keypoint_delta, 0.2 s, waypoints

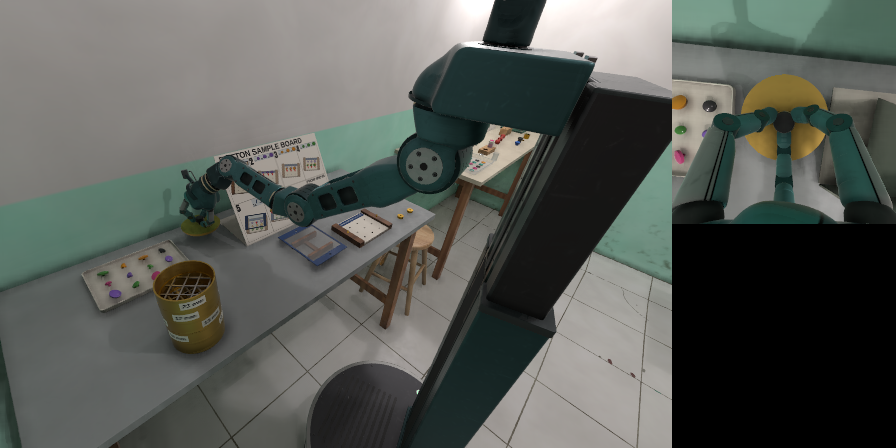R -393 589 835, -31 92 24, 90 20 39, 19, tips 0 -18 152, 16 9 152, -16 9 152. Camera 666, 5 57 82, 100 -8 0

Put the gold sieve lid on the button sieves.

R501498498513503506487497494t500521489i476486484m525485483
